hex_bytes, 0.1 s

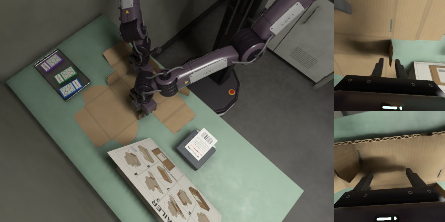R -116 877 484, -13 99 -11, 66 0 -76, 90. L -97 830 297, -15 98 -13, 66 0 -75, 31. Base. Camera 902, 1 94 34, 100 -1 0

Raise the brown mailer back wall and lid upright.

82B80085A8008008002EA802800854800800800B8F800800800
